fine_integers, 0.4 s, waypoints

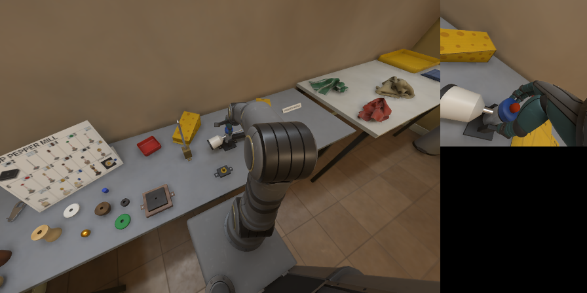R 448 -139 122, -2 1 -100, 93 -37 -2, 47, tips 12 9 105, 20 69 106, 5 70 106. Base. Head -26 52. Camera 7 125 638, 56 -27 -79, -44 -90 0
44819,-13923,12184,-25867,-17545,163,4724,1245,944,10456,2021,6907,10559,491,6950,10580,0,0,0,-4548,9035

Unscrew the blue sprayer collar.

45035,-14038,12289,-30258,-8203,101,4702,1264,951,10458,2020,6919,10558,489,6967,10582,-78,-49,-2,-4524,9039
